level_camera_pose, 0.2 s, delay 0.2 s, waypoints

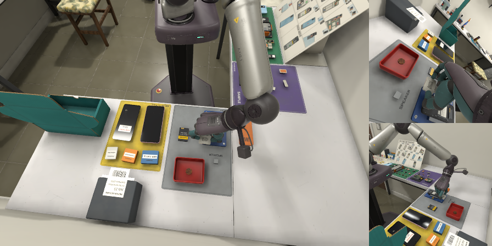R 61 561 223, 0 100 0, -99 0 16, 22, tips 17 21 107, 17 71 108, 7 44 64, -10 43 57, -22 41 52. Base. Camera 609, -1 89 46, 100 1 0
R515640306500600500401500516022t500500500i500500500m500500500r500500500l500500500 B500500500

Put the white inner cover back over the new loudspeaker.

R525643313500600500401500512006t500509497i502490497m500501499r500501499 B500499500
